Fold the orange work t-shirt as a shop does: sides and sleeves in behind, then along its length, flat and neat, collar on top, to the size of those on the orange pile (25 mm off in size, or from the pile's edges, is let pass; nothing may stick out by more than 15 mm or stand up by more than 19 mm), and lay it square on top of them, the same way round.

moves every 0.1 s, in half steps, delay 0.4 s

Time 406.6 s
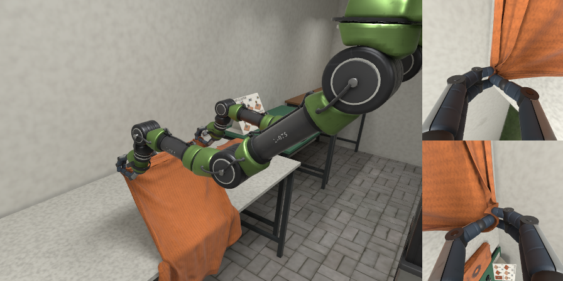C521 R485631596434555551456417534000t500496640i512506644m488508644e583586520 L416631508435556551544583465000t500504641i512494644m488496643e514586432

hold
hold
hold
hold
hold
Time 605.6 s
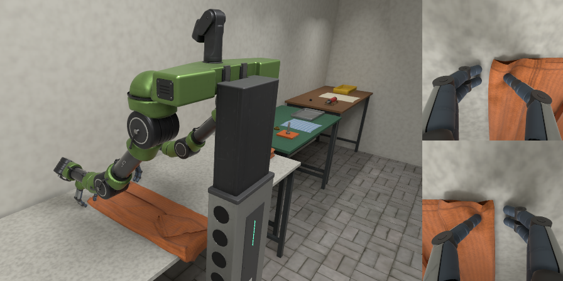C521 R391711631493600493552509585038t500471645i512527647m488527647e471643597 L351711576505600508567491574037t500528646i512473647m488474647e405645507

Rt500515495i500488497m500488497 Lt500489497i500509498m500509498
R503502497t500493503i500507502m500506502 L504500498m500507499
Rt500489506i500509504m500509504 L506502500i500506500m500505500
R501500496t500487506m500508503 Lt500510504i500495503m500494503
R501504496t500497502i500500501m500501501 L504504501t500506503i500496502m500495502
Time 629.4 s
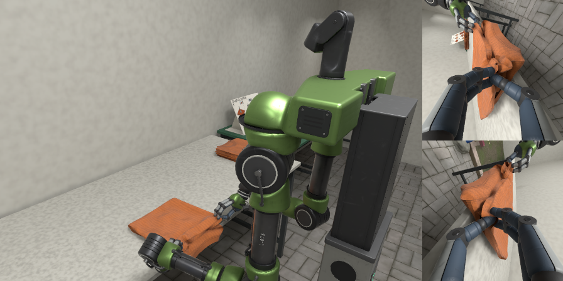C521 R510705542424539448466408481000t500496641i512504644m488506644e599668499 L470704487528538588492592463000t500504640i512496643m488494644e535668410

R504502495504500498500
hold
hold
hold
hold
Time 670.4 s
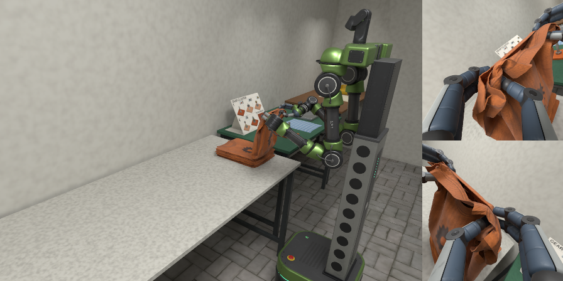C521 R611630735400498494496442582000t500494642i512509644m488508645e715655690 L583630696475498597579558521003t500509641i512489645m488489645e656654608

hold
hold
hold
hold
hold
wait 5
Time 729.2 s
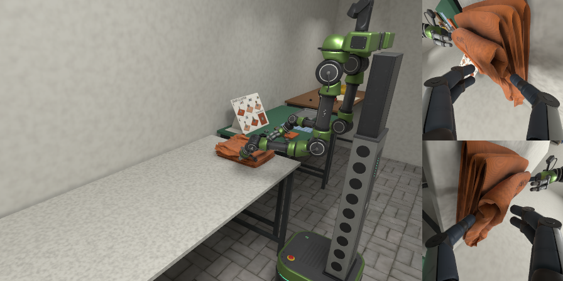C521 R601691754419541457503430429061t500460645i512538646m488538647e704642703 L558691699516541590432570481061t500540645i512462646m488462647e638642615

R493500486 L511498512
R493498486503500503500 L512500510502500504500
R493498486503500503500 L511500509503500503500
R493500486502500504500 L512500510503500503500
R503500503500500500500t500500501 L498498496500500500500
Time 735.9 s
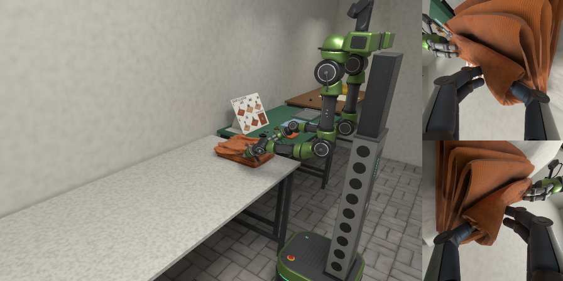C521 R594693745414535463513445418030t500478643i512525645m488524645e710642698 L565693708509535593417555488017t500515641i512481644m488481644e644642611

R506496500491502489500t500496502i500502501 L502498494492500488500t500509502m500493501
R506498500491502489500t500498501m500501501 L502498494491500487500m500496501
R506498500489502488500t500501500 L502496494492498485500t500500501i500501500m500500501
R506498500489502488500t500505498i500496499m500497499 L502498494490498484500t500495499i500504499m500504499
R506496500488502487500t500510497i500493498m500493498 L502498494490498484500t500490497i500508498m500508498
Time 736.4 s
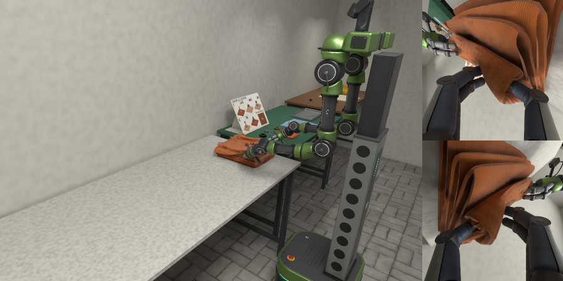C521 R595693745414536463511443419031t500476645i512524646m488524646e710642698 L565693707509536593419557486026t500522644i512478646m488479646e644642611

R506496500487500484500t500512496i500490497m500491497 L502498494489498482500t500484494i500513496m500513496
R506498500486500483500t500512496i500491497m500491498 L502496494489498480500t500488496
R506498500486502483500t500508498i500493499 L501496496487498478500t500494499i500506499m500506499
R506498500484502481500t500502500i500497500m500497500 L501496496486498477500t500499501m500502501
R506496500483502480500t500499502i500499501m500500501 L502498494484498478500t500502502i500499501m500499501
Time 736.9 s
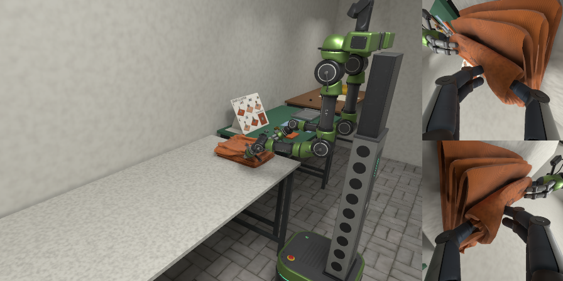C521 R596693745417540461505436423027t500478644i512522646m488522646e709642699 L566693706512541591426564481025t500521644i512479646m488479646e643642612

R506496500483502480500t500498502 L502498494483498477500t500506503i500496502m500496502
R506498500483502477500t500497502i500501501m500502502 L504496495483498474500t500508503i500493502m500494502
R504498498483502477500t500495502i500503501m500503502 L504496495481498473500t500507503i500495502
R505498497481502476500t500494501i500504501m500504501 L503496497482498472500t500505502
R504496498480502475500t500494502i500504501 L503498497480498472500t500504500
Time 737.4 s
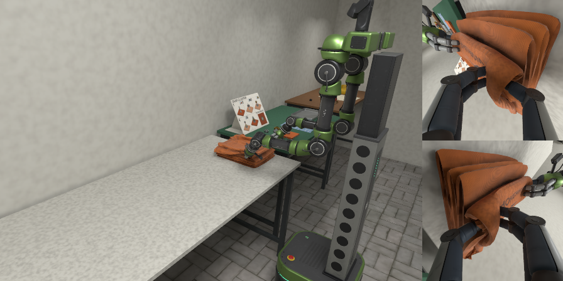C521 R597693745422546457495428431011t500487642i512515645m488515644e706642702 L566693705517547587437573473009t500513642i512487644m488487645e639642614

R504496498480502475500t500496501 L501498496480498472500t500502500m500499500
R504496498481502473500i500501500 L503498497480498472500
R504498498480502472500 L503498497480498472500
R504498498480504472500t500499500 L503498497480498472500
R504498498481504473500 L504498495480498472500
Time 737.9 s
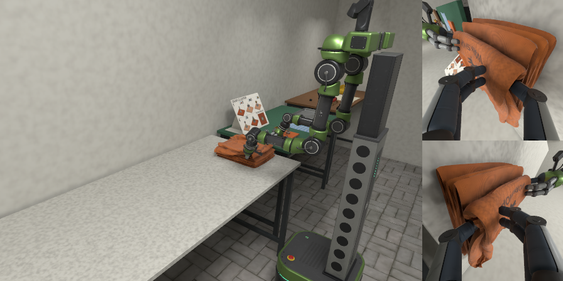C521 R598693745430552452481421441022t500480645i512519646m488519646e701642706 L566693704526553581453580462024t500522646i512480647m488481646e633642618

R504498498481502473500t500498500i500501500 L503498497480498472500i500499500m500499500
R504498498483502474500 L503496497480498472500
R504498498481502476500m500501500 L504498498481498473500i500498500m500498500
R504498498481502476500 L504498498481498476500m500499500
R504496498483502477500t500498500i500501500m500502500 L504498498483498477500t500501499i500498500m500498500
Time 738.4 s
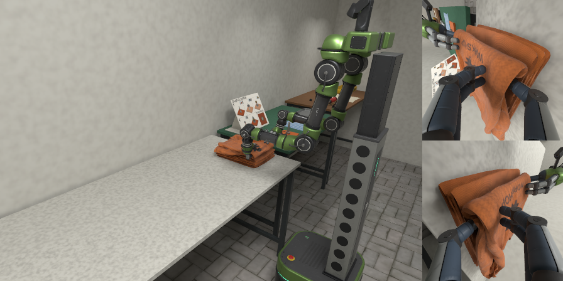C521 R599693744440558445463419455024t500479646i512520646m488520646e692641713 L567693703537559572472581448025t500523646i512480647m488480646e622641625

R504498498484502476500 L504498498484498478500t500502499m500499500
R503498497486502477500i500502500 L504498498484498478500m500498500
R503498497486502480500i500501500 L504498498484498481500t500502500i500499500m500499500
R504498495487502481500t500499500i500502500m500501500 L504498498486498483500t500502500i500498500m500498500
R503498497489502482500i500501500 L504498498486498485500t500502500m500499500
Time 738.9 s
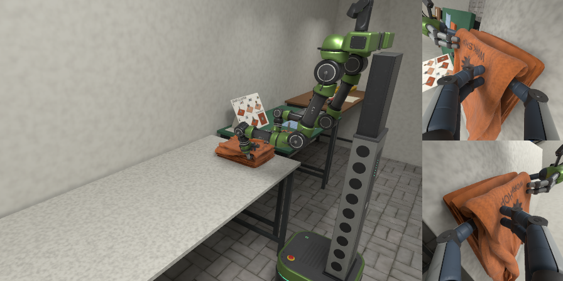C521 R599693744450560438448422466027t500476646i512521646m488521646e685639719 L568693703547560564488577437028t500523645i512478647m488478647e615639630

R503498497490502484500t500498500i500501500m500502500 L504498498489498485500t500503501m500498500
R503498497491502487500i500501500 L504498498488498487500m500499500
R503498497492502488500 L503500497489498488500
R503498497494500492500 L503498497
Rt500501500 Lt500499500
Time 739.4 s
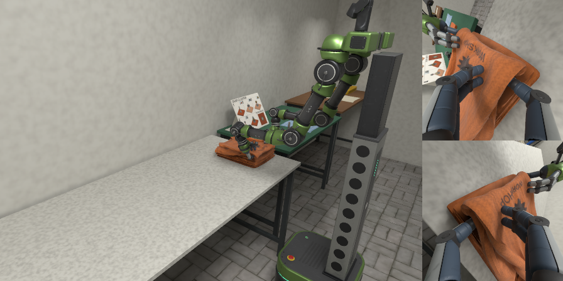C521 R600693744457561433437427474030t500475646i512523647m488522646e680637722 L568693703553560559498571430032t500526645i512476647m488476647e610637634

hold
hold
hold
Lt500499499
R503500500502500501500i500501500 L503498500503500503500
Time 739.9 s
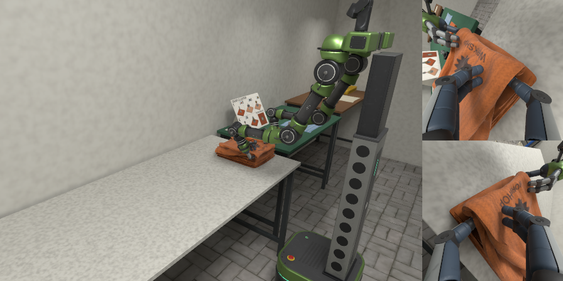C521 R600692743461560430431431479033t500474646i512524647m488524646e677635725 L568693702557560556504566425035t500528646i512476647m488476647e607635636

R504498498503500508500 L504498495510500506500
R507496498505500515500 L505496494516500512500t500499500
R508496497507502519500 L507496492520500517500
R508494497507502522500 L507494492521498518500
R508496497507502522500 L507496492521498518500
R507496498507500522500i500499500 L507496492521498518500m500501500
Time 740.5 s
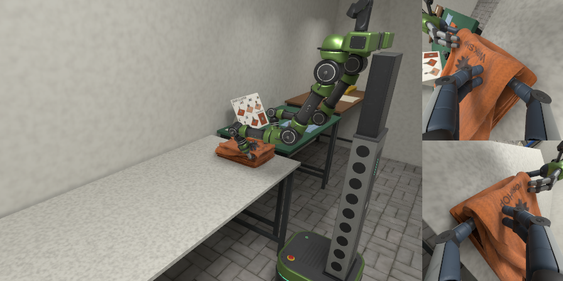C521 R600693743460560431433430478032t500475646i512524647m488524646e677636724 L569692702556559558503569427033t500526645i512476647m488476647e608636635

R507498498507500522500 L505498494521500518500
R507500498509500521500t500502500m500499500 L505498494520500517500i500502500
R507500498507500519500t500506498i500496499m500496499 L505498494518500513500t500495499i500505499m500504499
R507500498506500518500t500502500i500499500m500499500 L507500492516500512500t500499500i500501500m500501500
R507500498506502518500t500508498i500493499m500494499 L505500494515500510500t500494498i500506498m500506498
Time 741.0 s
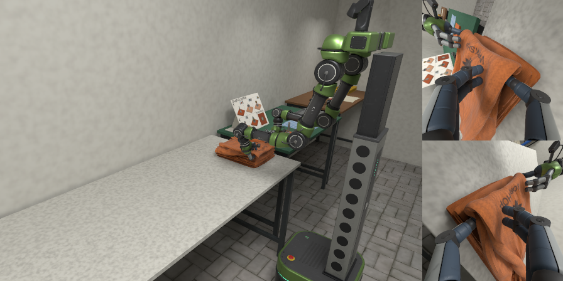C521 R601692743451557434444421474032t500475646i512524647m488524646e684638720 L570692701548557567493578438032t500525645i512476647m488476647e616639629

R507500498506502518500t500499500i500501500m500501500 L505502494515498510500t500500501i500502500m500501500
R505500497504502517500t500506498i500495499m500495499 L502502494515498510500t500497499i500503499m500502499
R505502497505500515500t500513495i500489497m500489497 L504502493513498509500t500486495i500511497m500510497
R505500497505500515500t500522491i500482494m500482494 L504500495513500509500t500474488i500520492m500520493
R506500500504500514500t500520491i500483494m500483494 L503500497512500508500t500475487i500521491m500521492
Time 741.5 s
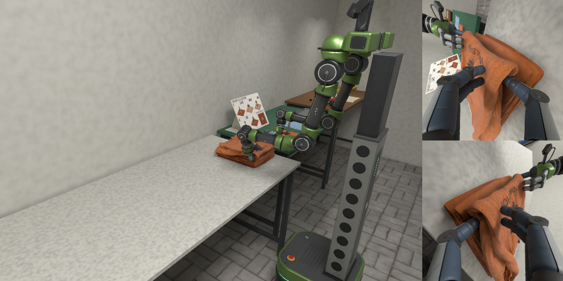C521 R602692743443552437455416470022t500481644i512520646m488520646e690640716 L570692700543552574485585449024t500521644i512480646m488480646e622641624

R506500500502500510500t500512495i500489496m500489496 L503500497t500485493i500514495m500514495
Rt500505499i500494499m500494499 Lt500490497i500510498m500509498
Rt500502501i500497500m500497500 Lt500495499i500506499m500505499
L501500498502500501500t500494499m500505499
R501500498t500501500i500497499 Lt500495499i500505499m500504499
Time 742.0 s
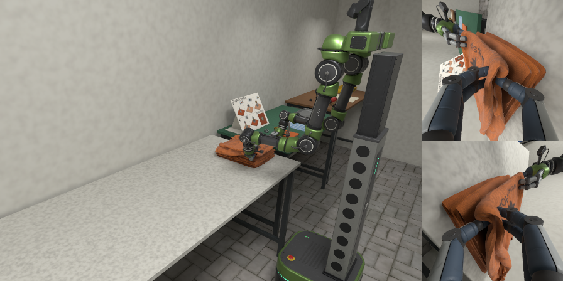C521 R603692743437548439465412468004t500491641i512512644m488513644e694641712 L570692699540547579480588457004t500510640i512489643m488489643e627642621

R503500500t500505498i500494498m500494498 L500500497t500491497i500508497m500507498
Rt500506498m500493498 Lt500490496i500509497m500509497
R504500501t500511495i500490496m500489496 L501500496t500484492i500514494m500514494
Rt500518491i500483493m500483493 Lt500482491i500516493m500516494
Rt500522487i500480490m500480490 Lt500477487i500520490m500519491
Rt500522487i500480490m500480490 L501498498t500476486i500521490m500520490
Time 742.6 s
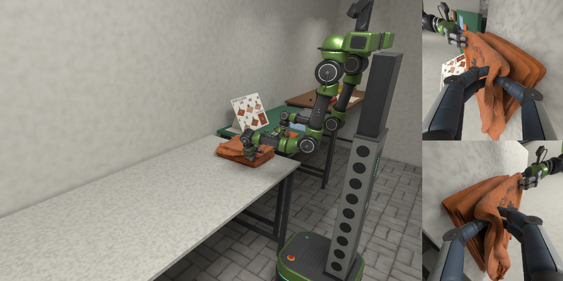C521 R603692743437547439466412468005t500490642i512512645m488513645e695641712 L570692699539547579480588458005t500511643i512489645m488488645e628642621

Rt500524485i500478489m500478489 Lt500475485i500522489m500521490
Rm500477489
R503496500t500525485 L501496498
hold
Lm500521489
R501496498 L501496498
R501496498502500501500
R501496498503500505500 L501496498502500504500
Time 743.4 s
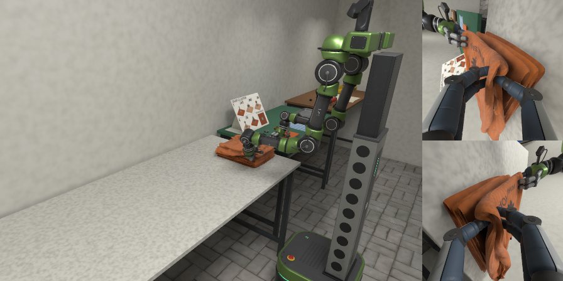C521 R603692743437547439466412468003t500491642i512511645m488512645e695641712 L570692699539547579480588458003t500510642i512490645m488490645e628642621

R501496498506500508500 L501496498505500507500
R504494498506500508500 L503494497508500509500
R504492498508500509500 L503492497508500509500
R504492501508500509500 L501492496506500511500
R504492501508500509500 L500492497506500511500
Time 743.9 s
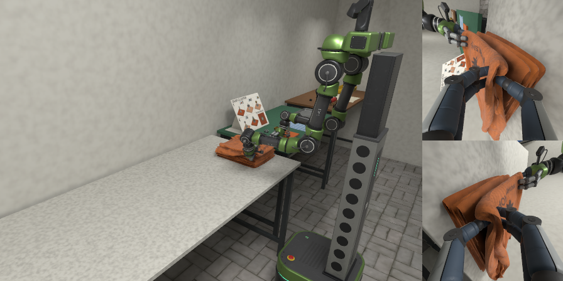C521 R603692743436547439467412467003t500491642i512511645m488512645e695641712 L570692699539547580479588458003t500510642i512490645m488490645e628642621

R504490501506500511500 L501492496506500511500
R504490501506500511500 L501490496508500509500
R504488501506502511500 L500488494508500509500
R503488503508502509500 L498486496509500511500
R504488501508500509500 L500488494508500509500
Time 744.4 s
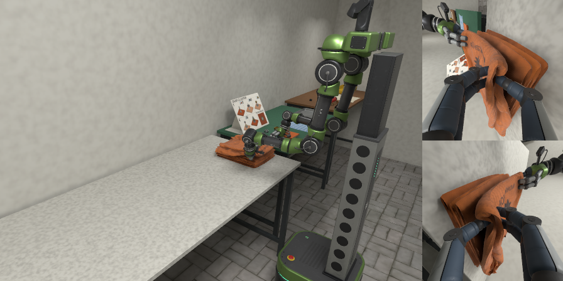C521 R604690743433545442474411462003t500492642i512511645m488512645e698642709 L570690698535545582472589463003t500510642i512490645m488490645e631642619

R504486501508500509500 L500486494508500509500
R504486501506500511500 L500486494508498509500
R504488501506500508500 L501488496508500509500
R504490501505500507500 L501492496505500507500t500475485
L501494498
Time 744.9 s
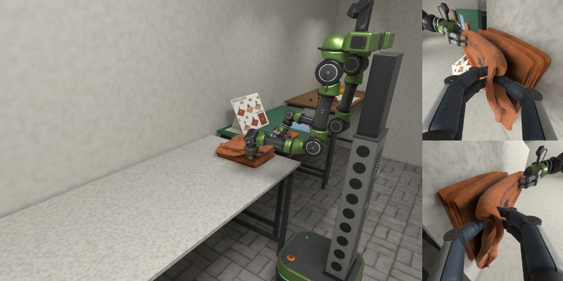C521 R604688744430544444479412458003t500492642i512511645m488512645e701642707 L570688698533543584466589468003t500510642i512490645m488490645e634642617

R503498500
hold
hold
hold
hold
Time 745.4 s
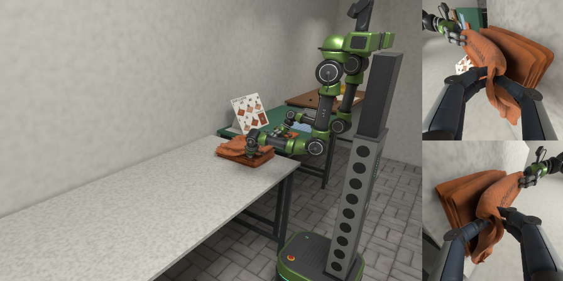C521 R605686744427542445483412455003t500492642i512511645m488512645e702642705 L569686697530541586462588471003t500510642i512490645m488490645e636642616

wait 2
R501504498501500496500 L501504498497500500500
R501508498501500493500 L501508498493498499500
R500512497501500490500 L503512500490498499500
R500512497501500490500 L503512500489498498500
R500512497501502490500 L503512500489498498500
R501510498502502489500 L501512498489498498500
R501510498502502489500 L502510501489498498500
R501508498502500489500 L502510501489500498500
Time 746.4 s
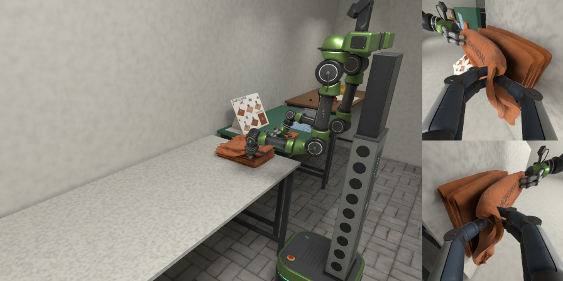C521 R604688744429544445481413455003t500492642i512511645m488512645e702642706 L569688697530544585463587468003t500510642i512490645m488490645e636642616

R501508498501500490500 L502508501489500498500
R500508500501500490500 L500508500491500498500
R500510500 L500508500493498499500
R500510500 L500508500
R499508502 L499508502
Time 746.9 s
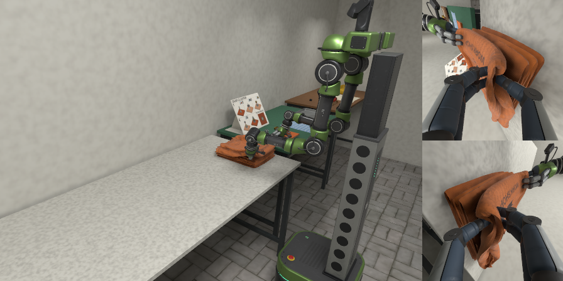C521 R604690744432550447473415454003t500492642i512511645m488512645e701642707 L570690698530550581465585460003t500510642i512490645m488490645e634642617

R496506502 L497508503500500500500
R495506503 L497506503
R495504503t500522487i500480490m500479490 L496504502t500476487i500521490m500519491
Rt500519490i500483492m500482492 L497502503t500480489i500518492m500516492
R497498500500502500500t500517491i500484493m500483492 L497500503500498500500t500481490i500517492m500515493
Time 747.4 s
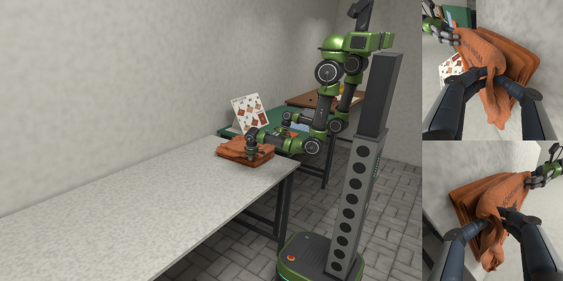C521 R604693744434553447469416454003t500492642i512511645m488512645e699642708 L569693698530554579466583456003t500510642i512490645m488490645e633642618

R498498499501504498500t500512495i500489496m500488495 L500496503t500487494i500512495m500511496
R497496497t500499500i500499499m500498499 L500494503t500499500i500501500m500500499
R497496497t500491503i500506501m500505501 L502494504499498502500t500507503i500494502m500493502
R497494497500502500500t500489503i500507501m500507501 L502494504t500510503i500491502m500491502
R497494497t500487503i500509501m500509501 L502494504499496502500t500512503i500489501m500490502
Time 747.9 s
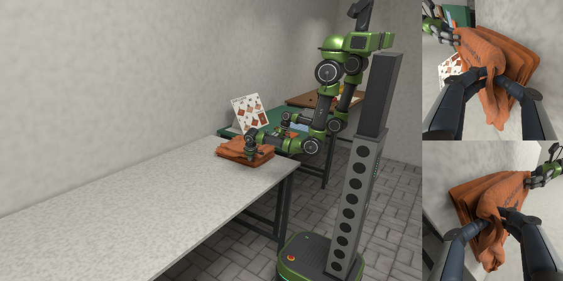C521 R603694745434553447469416455003t500491642i512511645m488512645e698642709 L568694699530554579466583456004t500510642i512490645m488490645e632642619

R498492496500504500500t500493502i500506501m500506501 L503494503t500506501i500494500m500495500
R498494496t500495500i500505500m500505500 L503494503t500505500i500495500m500495500
R498494499t500497500i500504500m500504500 L502494501500498500500
R499494502i500504500 L500494500t500504500i500496500m500496500
R499492504t500497500i500504500m500503500 L496494499t500503500m500497500
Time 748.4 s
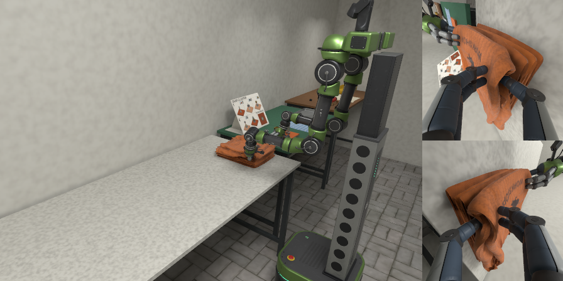C521 R602693745434554448468417455021t500480645i512518646m488518647e698642708 L568693700528554579467583455021t500520646i512482647m488482647e632642619

R500494506t500497500i500503500m500503500 L494494498t500503500i500496500m500496500
R502494510t500497500i500503500m500503500 L491494495t500503500
R504494511t500497500i500503500m500504500 L491494492t500504500i500496500m500496500
R505494512t500497500i500503500 L489494491
R505494512t500496500i500504500m500504500 L487494491t500503500i500496500m500496500
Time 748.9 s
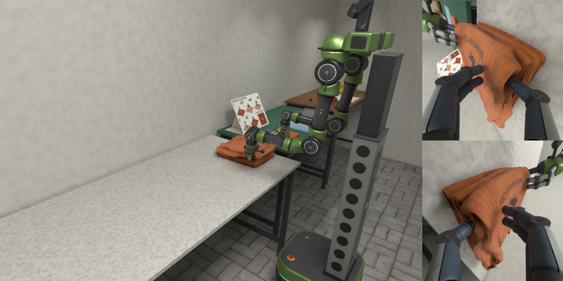C521 R601692745433554449467417455033t500474646i512525647m488524647e698642708 L568692700527555579467583454033t500526646i512476647m488476647e632642618

R505494515 L487494491t500503500
R504494517t500497500i500503500m500503500 L487494491t500503500i500497500m500497500
R506494518t500497500i500503500m500503500 L485494490t500503500i500497500m500497500
R506494518t500497500i500503500m500503500 L484494488t500503500i500497500m500497500
R507494519t500497500i500503500m500503500 L482494487t500503500i500497500m500497500
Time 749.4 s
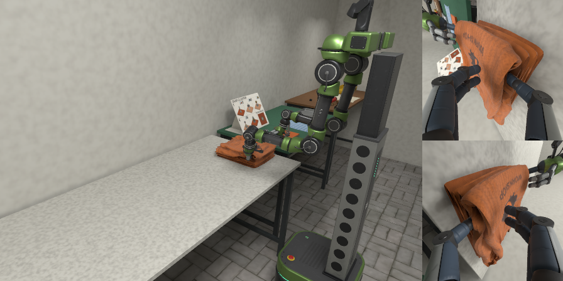C521 R602691747433554449467417455042t500470646i512529647m488529647e697642709 L566691699527555579467583454043t500530646i512471647m488471647e631642619

R507494522t500497500i500503500m500503500 L482494487t500503500i500497500m500497500
R506494524t500497500i500504500m500504500 L481492486t500503500i500496500m500496500
R505492525i500503500 L479492487
R503492524502502501500t500498500 L478492489t500502500
R501492527500504503500 L475492492503496500500
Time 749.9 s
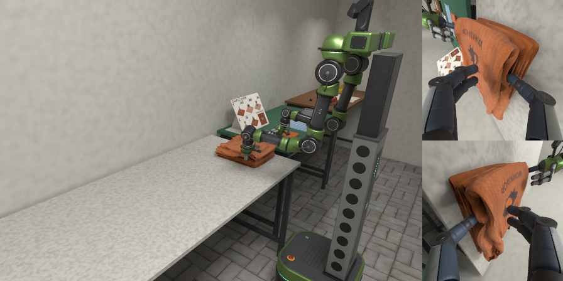C521 R603690751433554449467417455051t500465646i512533647m488533647e696642711 L562690697527554579467583454051t500535646i512467647m488467647e629642620

R496490529500508506500i500501500 L470490495506492500500
R491488535499510507500 L464488498507490501500
R486488538498510509500t500499500i500501500m500501500 L461488503510490501500t500501500i500499500m500499500
R480486541498510509500 L455488506510488501500
R477486541498510509500 L454486508510490501500
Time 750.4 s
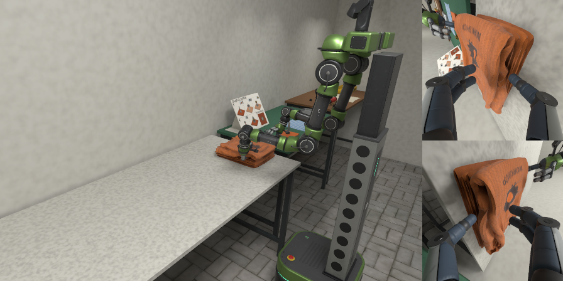C521 R603689757432554450467417455057t500462646i512537647m488537647e695641713 L557688694527554580468583454058t500538646i512463647m488463647e626642621

R484490528498508506500 L466488505506492500500
R493494515
hold
hold
hold
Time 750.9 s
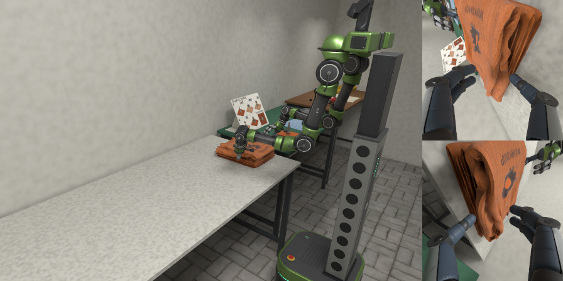C521 R600686765426549454469414459059t500461646i512537646m488537647e692640717 L548686695521549585471586458059t500539646i512463647m488463647e622641622

hold
R501498498
Re499506502 Le499506502
Re499514502 Le499514502
Re499526502 Le499526502
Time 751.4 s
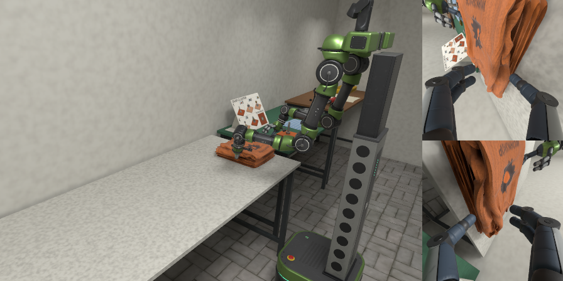C521 R599685767424548455469414460059t500461646i512537646m488538647e691640719 L546685696519548586472586458059t500539646i512462647m488462647e620641622

R501496498e499534502 L503496500e499534502
Re497540503 Le499540502
Re497544503 Le496544502
Re496548505 Le495548503
Re496550505 Le493550502
Re495550506 Le492550503
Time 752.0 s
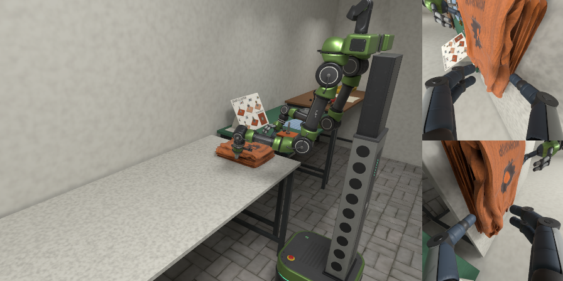C521 R599685767424548455469414460059t500461646i512537646m488538647e691643718 L546685696519548586472586458059t500539646i512462647m488462647e621644622

Re495548506 L501498498e492548503
R501500498e493544508 Le492544503
Re495538506 Le492538503
Re495530506 L501500498e492530503
Le493522502
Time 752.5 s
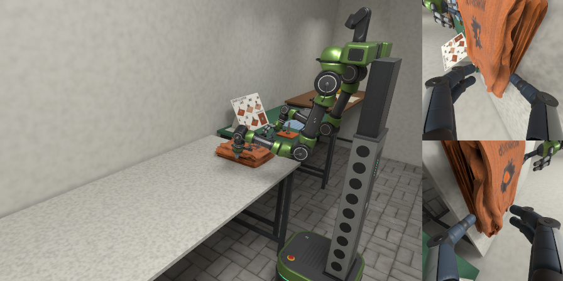C521 R599685767424548455469414460059t500461646i512537646m488538647e691653719 L546685696519548586472586458059t500539646i512462647m488462647e620654623

hold
hold
hold
R500500500 L500500500
R493498505501500498500 L493498505
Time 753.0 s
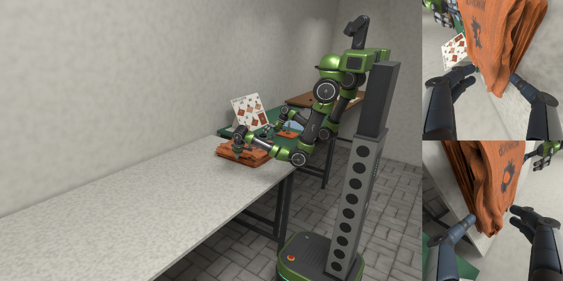C521 R599685767424548455469414460059t500461646i512537646m488538647e690661720 L546685696519548586472586458059t500539646i512462647m488462647e619662623

R485494511500500497500t500498500i500502500m500502500 L487494512497500500500t500502500i500498500m500498500
R477490517500500494500 L479490519496500499500
R473488519498500493500t500497500i500503500m500503500 L475488520494500498500t500503500i500497500m500497500
R468486522499500492500 L469486524493500496500
R465486522499500492500t500497500i500503500m500503500 L468486525491500498500t500503500i500497500m500497500
R462484525499502492500 L465484528491500498500
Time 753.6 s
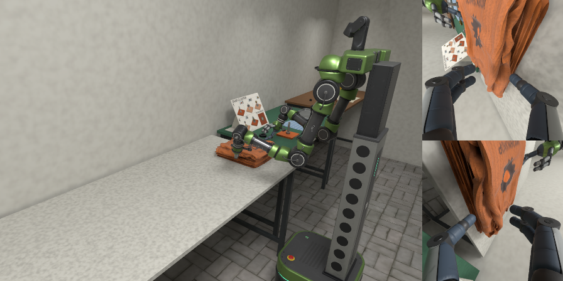C521 R598685768425548455469414460060t500461646i512538646m488538647e689661721 L545685697519548586472586458060t500539646i512462647m488462647e617662624

R461482527499502492500t500497500i500503500m500503500 L464484530491500498500t500503500i500497500m500497500
R460482528501500490500 L460482531491498498500
R457482531501500490500t500497500i500503500m500503500 L458482533490498496500t500503500i500497500m500497500
R454482532501500490500 L458480533490498496500
R454482532499500489500t500497500i500504500m500504500 L457480534490500496500t500503500i500496500m500496500
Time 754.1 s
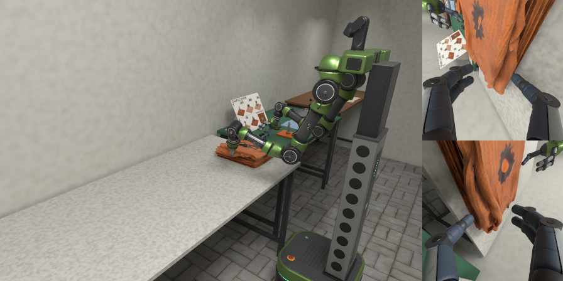C521 R591683772427552455464415461067t500457646i512541646m488541647e682658728 L539683702520552583474584453067t500543646i512459647m488459647e608659629

R454480532499500489500i500503500m500503500 L457480534490500496500i500497500m500497500
R454480532499502489500t500497500i500504500m500503500 L457480534490500496500t500503500i500497500m500497500
R454480532501502490500m500502500 L457480534490500496500i500498500m500498500
R454482532501502490500t500497500i500503500m500503500 L458480533490500496500t500503500i500497500m500497500
R457480531501500490500 L458482533491500498500
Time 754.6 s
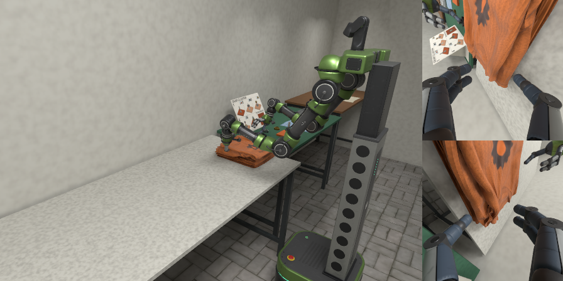C521 R581679779431557455458418461074t500454646i512545646m488545647e671652737 L530679709521557579476582447074t500546646i512455647m488455647e597653636

R458482530501500490500t500497500i500503500m500503500 L460482531491498498500t500503500i500497500m500497500
R461482527501500490500 L463482531491498498500
R462484525499500492500t500497500i500503500m500503500 L465482528491498498500t500503500i500497500m500497500
R466484524499500492500 L468484525491500498500
R469486524501502493500i500502500m500502500 L470486522494500498500i500498500m500498500
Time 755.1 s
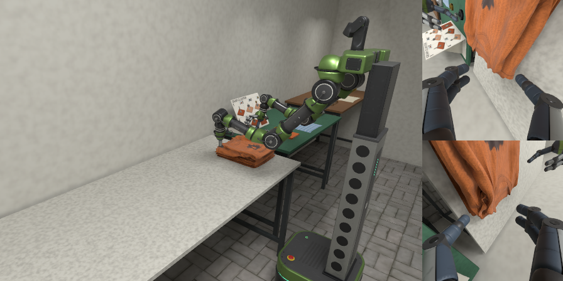C521 R571676786436562455451422462082t500450646i512549647m488549647e660642745 L520676716523562575478578441082t500550646i512451647m488451647e586644644

R473486519501502493500 L473486522494500498500
R476488516 L479488519
L487490512496500499500
R495494503
hold
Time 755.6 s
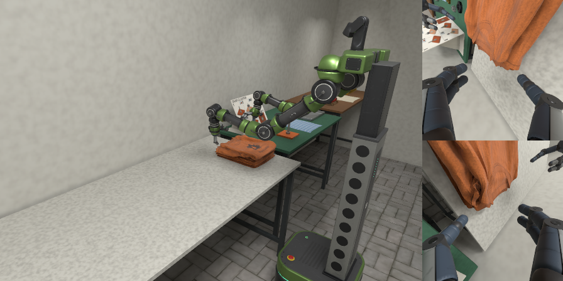C521 R563673792440566455446425462088t500447646i512552647m488552647e651630752 L512673722524566571480575437088t500553646i512448647m488448647e577634650

hold
hold
hold
R496504489504498495500t500501500i500498500m500499500 L510504506497502503500t500498500i500501500m500501500
R490508478507494492500t500510500i500492500m500493500 L518510513493504505500t500490500i500507500m500507500
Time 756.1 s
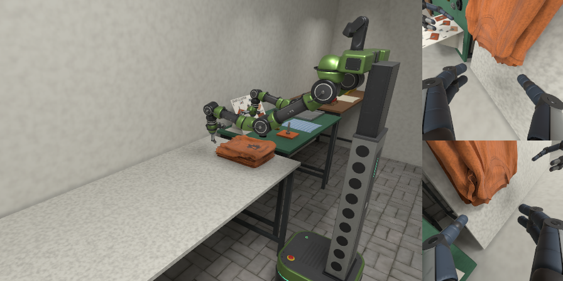C521 R560672794441567455444426462089t500447646i512553647m488552647e647625754 L509672725525568569481573435089t500553646i512448647m488448647e573629653

R485510471508492491500t500504500i500495500m500496500 L526516519489506506500t500496500i500504500m500504500
R485512471509492492500t500504500i500495500m500496500 L527518521489506506500t500496500i500504500m500504500
R487512473509494492500t500502500 L527518521489506506500t500498500
R487514473511494491500t500510499i500492500m500492500 L526518519489506506500t500489499i500508500m500508500
R488514474509494489500t500504500i500496500m500496500 L524518518489506506500t500496500i500504500m500504500
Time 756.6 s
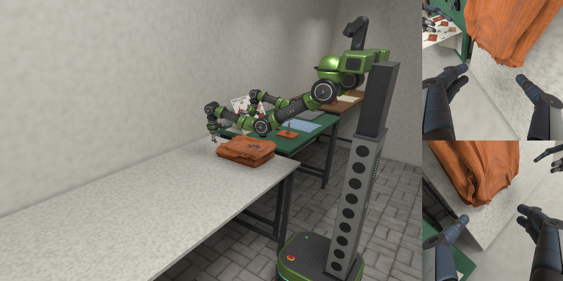C521 R558673792444570456443428460080t500451646i512549647m488549647e646624754 L511673726525570567479572434080t500548646i512451647m488451647e574629654

R488514474511492491500t500504500i500495500m500496500 L524518515489506506500t500496500i500504500m500504500
R491516477511492491500t500502500i500498500 L519518514489506506500t500498500
R491516479511492491500t500509499i500494500m500494500 L518520513488508505500t500490498i500506499m500506499
R494516482511494491500t500503500i500496500m500495500 L516520512486508507500t500497500i500505500m500505500
R495516485511494491500t500504500i500495500m500495500 L515520510488508508500t500497500i500505500m500505500
